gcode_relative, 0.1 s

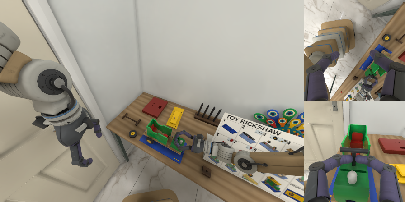R 379 -175 882, 53 83 -18, 84 -54 -1, 4, tips 0 -11 130, 0 9 130. L 270 151 1096, 0 -1 -100, 100 -8 0, 65, tips 0 42 146, 0 -40 147. Base. Head -7 41. Camera 102 -12 1413, 75 -9 -66, -12 -99 0

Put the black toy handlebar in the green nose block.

T1 G91 G1 X-0.5 Y0.2 Z-1.0 A0.0 B0.0 C0.0 S0.0
T2 G91 G1 X0.0 Y0.0 Z0.0 A0.0 B0.0 C0.0 S65.8
